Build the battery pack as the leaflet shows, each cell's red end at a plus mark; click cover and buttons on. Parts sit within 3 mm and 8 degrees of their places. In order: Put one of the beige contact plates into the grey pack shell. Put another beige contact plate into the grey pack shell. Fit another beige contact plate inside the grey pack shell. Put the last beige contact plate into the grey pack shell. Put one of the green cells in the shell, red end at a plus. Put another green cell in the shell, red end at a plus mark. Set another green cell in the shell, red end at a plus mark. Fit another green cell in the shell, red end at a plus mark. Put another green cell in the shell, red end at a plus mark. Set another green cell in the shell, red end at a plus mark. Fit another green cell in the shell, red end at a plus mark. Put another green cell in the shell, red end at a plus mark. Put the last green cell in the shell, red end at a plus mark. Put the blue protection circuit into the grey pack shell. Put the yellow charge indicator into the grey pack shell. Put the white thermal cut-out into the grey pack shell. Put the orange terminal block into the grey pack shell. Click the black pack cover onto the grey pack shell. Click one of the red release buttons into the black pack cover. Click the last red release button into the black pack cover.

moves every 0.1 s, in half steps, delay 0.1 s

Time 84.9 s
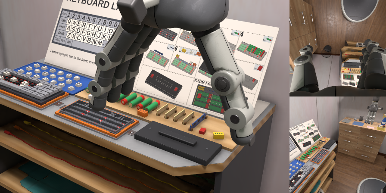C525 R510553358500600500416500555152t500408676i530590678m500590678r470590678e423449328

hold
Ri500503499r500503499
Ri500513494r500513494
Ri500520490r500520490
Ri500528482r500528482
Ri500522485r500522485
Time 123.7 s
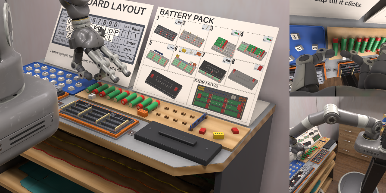C525 R459633561519597487580477445015t500480658i530624657m500518660r470625657e420514489

R500526500502500504500
R500526500
R500522498
R500514500
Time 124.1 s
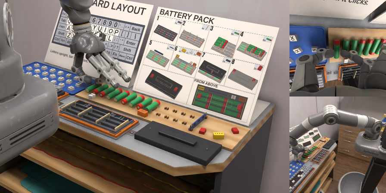C525 R459638561517598488581479445015t500480658i530624657m500518660r470625657e422517490

R502508500
hold
R500500500
hold
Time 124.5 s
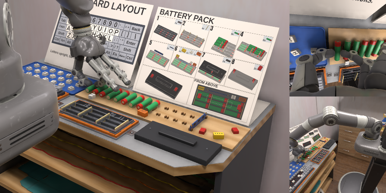C525 R459640561517598489581480445014t500480658i530624657m500517660r470625657e422518490

Rt500501500
Rt500506500m500496501
hold
Rm500495500
Rt500500499m500499499
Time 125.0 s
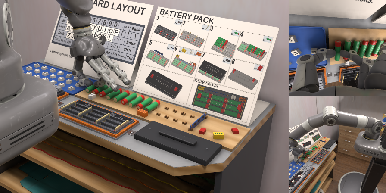C525 R459640561517598489581480445010t500483659i530624657m500516661r470625657e422518490

Rt500502498i500497503m500495497r500498502
Rt500503497i500493506m500494496r500493506
Ri500493506r500492507
Ri500492506m500494497r500492507
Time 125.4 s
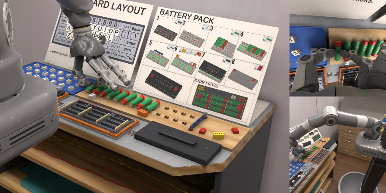C525 R459640561517598489581480445010t500482659i530621660m500515660r470621660e422518490

R500498500i500492506r500492506
R500496500i500492506r500493505
R500490500i500492505r500494504
R500484498i500492505r500494504
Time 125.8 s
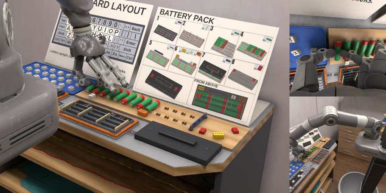C525 R459639561517598488581480445010t500482658i530612667m500515660r470612667e422517490

R500478492502510502500i500492505r500493504
R500472480502526504500i500492505
R497476456500554506500i500493504r500495503
R492488430502588510500r500495503
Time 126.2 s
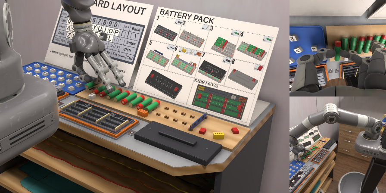C525 R458634558513598488572482433010t500482658i530602673m500515660r470605672e421511488

R492498412506606510500
R492498406508610510500
R490496406508612508500i500498501
R490498408508612506500
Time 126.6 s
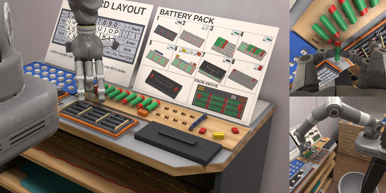C525 R456633539496599490502490401010t500482658i530599675m500515660r470601674e418498482

R492498424508590504500
R495498448506560502500
R497500472502532502500
hold
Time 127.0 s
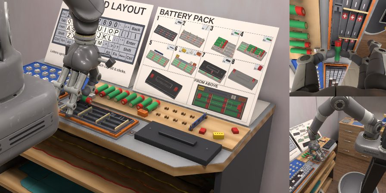C525 R454633525490599501446495416010t500482658i530598675m500515660r470601674e415490477

R500500500498500500500
hold
hold
R500502500
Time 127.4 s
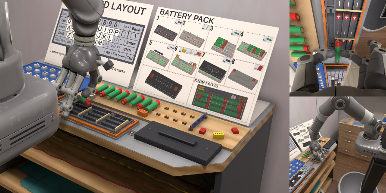C525 R454633524490599500444495417010t500482658i530598675m500515660r470601674e415491477

R498506500
R498510500
R500510502e508502504
R502506500
